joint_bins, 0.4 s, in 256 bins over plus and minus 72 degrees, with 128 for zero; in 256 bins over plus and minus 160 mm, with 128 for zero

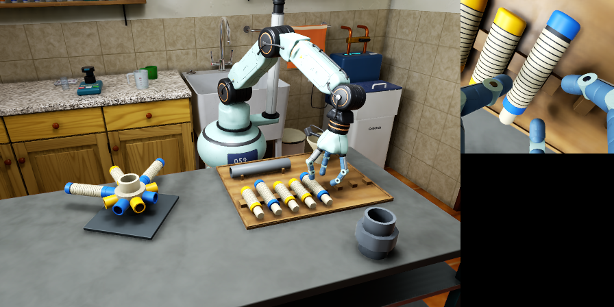R joints -12 41 70 -13 68 -70, 594 71 68, -1 -20 -98, 6 98 -20, 56, tips 0 -37 147, 31 18 146, -31 18 146. Torso joints 311. Base. Camera 1357 -486 594, -85 29 -44, 33 94 -2

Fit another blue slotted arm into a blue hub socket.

129 131 132 127 122 129 101 128 128 128 128 128 128 128 128 128 128 128 128 128
